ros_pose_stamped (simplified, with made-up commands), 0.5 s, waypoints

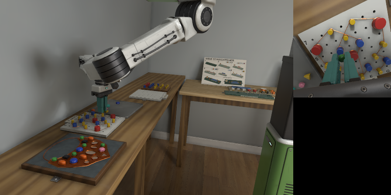R 721 -39 78, 1 0 -100, 25 97 0, 14. Base. Camera 279 904 431, 22 -94 -27, -97 -25 5
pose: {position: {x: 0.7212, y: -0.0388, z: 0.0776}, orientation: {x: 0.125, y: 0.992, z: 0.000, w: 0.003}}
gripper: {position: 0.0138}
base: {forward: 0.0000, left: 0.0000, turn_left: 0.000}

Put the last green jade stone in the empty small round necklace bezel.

pose: {position: {x: 0.6624, y: 0.1511, z: 0.0776}, orientation: {x: 0.161, y: 0.987, z: 0.001, w: -0.002}}
gripper: {position: 0.0000}
